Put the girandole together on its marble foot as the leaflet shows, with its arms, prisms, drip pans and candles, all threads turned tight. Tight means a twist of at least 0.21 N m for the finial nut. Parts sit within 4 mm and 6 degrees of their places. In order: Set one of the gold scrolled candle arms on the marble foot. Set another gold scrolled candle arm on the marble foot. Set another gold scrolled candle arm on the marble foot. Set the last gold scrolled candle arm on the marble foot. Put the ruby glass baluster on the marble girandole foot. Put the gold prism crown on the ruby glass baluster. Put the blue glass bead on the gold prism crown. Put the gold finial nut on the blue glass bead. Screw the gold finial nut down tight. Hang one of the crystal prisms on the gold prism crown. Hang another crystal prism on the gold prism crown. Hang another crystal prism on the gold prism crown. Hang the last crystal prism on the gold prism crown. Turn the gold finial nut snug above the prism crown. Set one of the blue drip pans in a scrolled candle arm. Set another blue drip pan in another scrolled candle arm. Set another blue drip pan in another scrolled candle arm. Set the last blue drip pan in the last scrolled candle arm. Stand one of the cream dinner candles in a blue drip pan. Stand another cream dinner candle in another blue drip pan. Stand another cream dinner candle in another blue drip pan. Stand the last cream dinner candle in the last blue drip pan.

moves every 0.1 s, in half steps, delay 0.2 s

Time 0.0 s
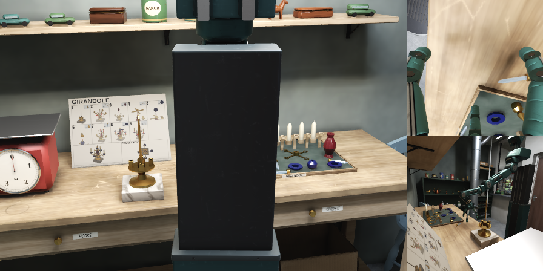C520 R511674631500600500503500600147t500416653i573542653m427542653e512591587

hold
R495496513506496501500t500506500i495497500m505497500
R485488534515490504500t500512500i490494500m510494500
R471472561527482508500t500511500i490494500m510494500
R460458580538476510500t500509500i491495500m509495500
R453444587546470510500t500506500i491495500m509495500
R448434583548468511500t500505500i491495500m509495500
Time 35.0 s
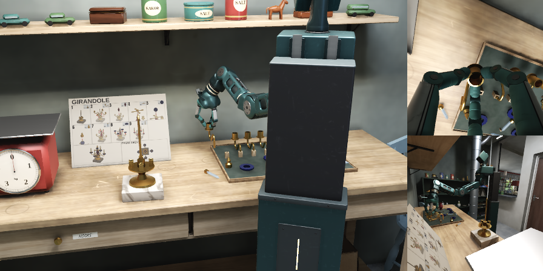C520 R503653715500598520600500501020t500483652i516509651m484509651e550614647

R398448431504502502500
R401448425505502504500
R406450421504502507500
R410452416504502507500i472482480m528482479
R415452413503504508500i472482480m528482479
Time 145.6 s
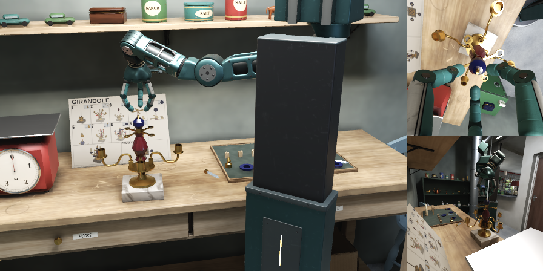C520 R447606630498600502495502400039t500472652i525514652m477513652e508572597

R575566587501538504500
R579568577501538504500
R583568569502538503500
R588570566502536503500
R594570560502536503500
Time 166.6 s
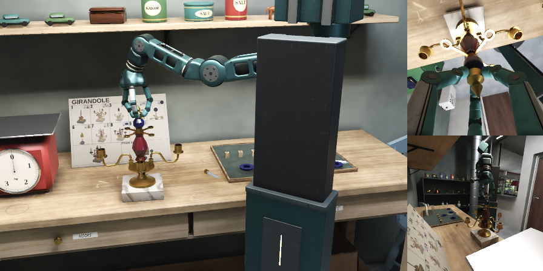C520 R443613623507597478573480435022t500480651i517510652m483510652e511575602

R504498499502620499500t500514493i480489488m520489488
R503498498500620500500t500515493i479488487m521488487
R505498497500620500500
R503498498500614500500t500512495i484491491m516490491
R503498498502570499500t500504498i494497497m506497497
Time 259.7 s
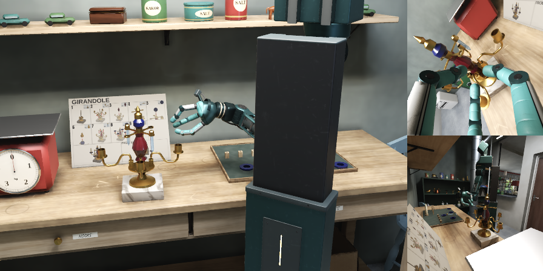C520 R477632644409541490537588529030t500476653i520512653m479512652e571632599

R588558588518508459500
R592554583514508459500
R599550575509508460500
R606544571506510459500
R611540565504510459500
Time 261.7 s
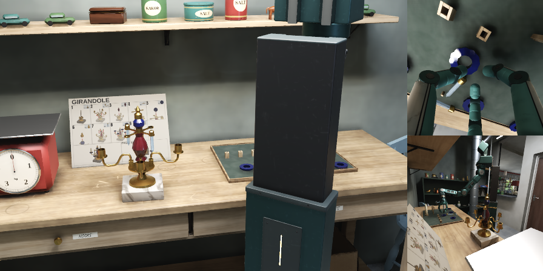C520 R577675690500600500599500515030t500476653i520512653m479512652e591619627

R499532503
R499536503
R499530506
R492518510
R486506514
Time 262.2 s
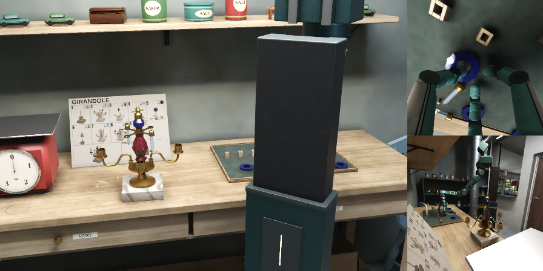C520 R577682691500600500599500515030t500476653i520512653m479512652e591618628

R482500517
R482498517
R490492509
R498486504
R502490499
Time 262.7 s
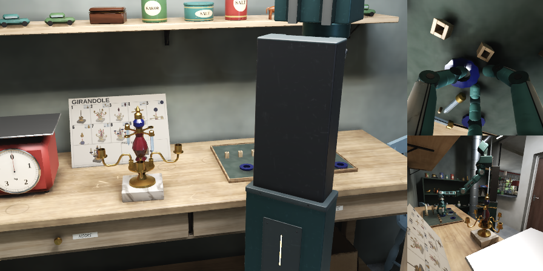C520 R573682694500600500599500515030t500476653i520512653m479512652e589615632

R502496496
hold
hold
R500482500
R501462494
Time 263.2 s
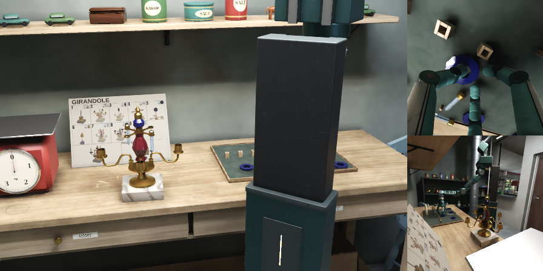C520 R574681694500600500599500515030t500476653i520512653m479512652e590615631

R504456478
R507464457503500501500
R510474440
R511482430500498500500
R511496430
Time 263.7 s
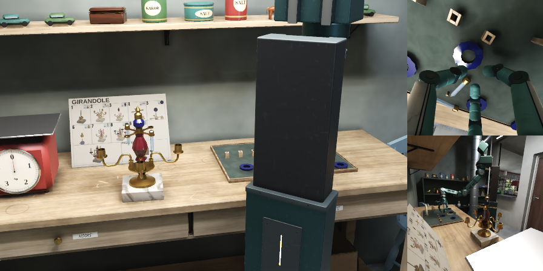C520 R575672688500600502599500515030t500476653i520512653m479512652e590620626

R512506439497496499500
R509516467497496499500
R506520494
R501516504
hold
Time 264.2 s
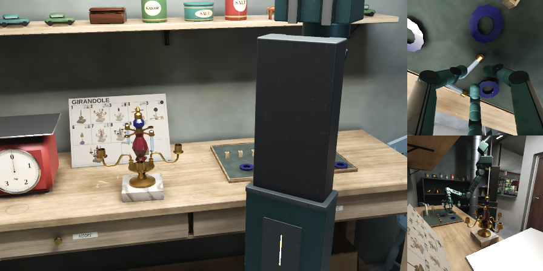C520 R577673674500600501598500518030t500476653i520512653m479512652e591628613

hold
hold
R501498497
R501496497500498500500
R499492496
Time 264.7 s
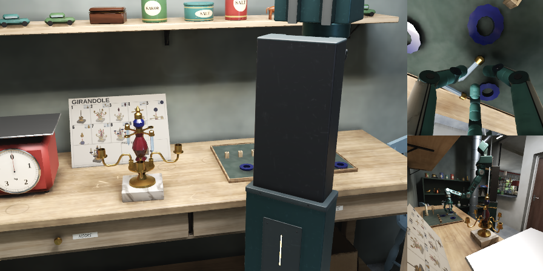C520 R577674675500600501598500518030t500476653i520512653m479512652e591628613

R498490494499496498500
R499496496
R500504500
R501508504
R499506506
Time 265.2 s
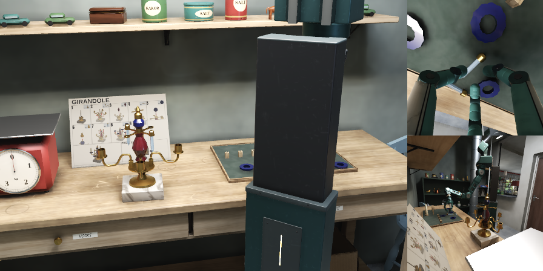C520 R577673674501600500598499520030t500476653i520512653m479512652e590628613

R499504506
R501502504
R501502502
hold
hold
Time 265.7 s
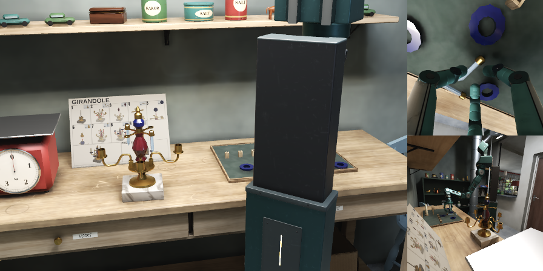C520 R577674675501600500598499520030t500476653i520512653m479512652e590628614

hold
R500506517
R499514534
R500524536501498502500
R501532526
R502534513
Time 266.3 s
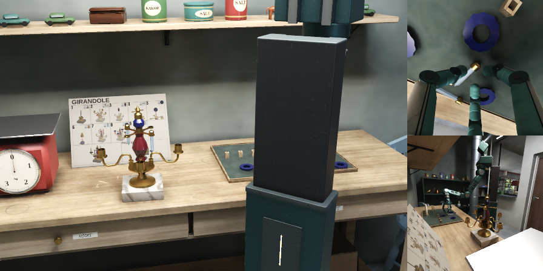C520 R577676679501600500598499520030t500476653i520512653m479512652e590626617

R501528504
R499516498
hold
hold
Rt500503500i497498500m502499500
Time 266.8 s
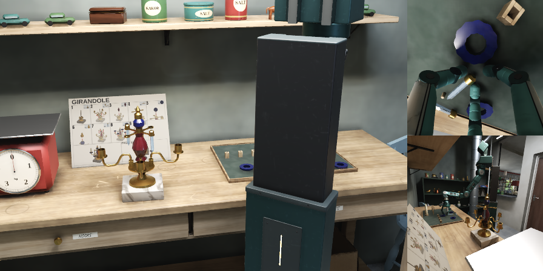C520 R577683682500600500598500521030t500476653i520512653m479512652e591624619

Rt500506500i495497500m504497500
hold
Rt500506500i495497500m504497500
Rt500502499i498499499m502499499
Rt500503498i496498498m505497498
Rm505497497
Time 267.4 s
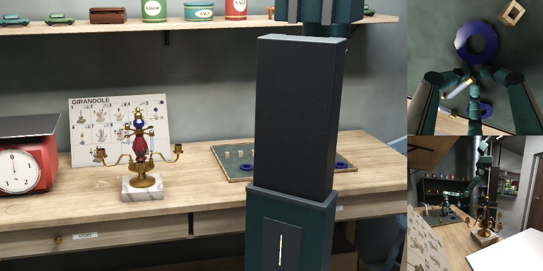C520 R577683682500600501598500521021t500482653i515509653m482510653e591625619

Rt500504499i496498499m506497498
hold
hold
hold
R500476500
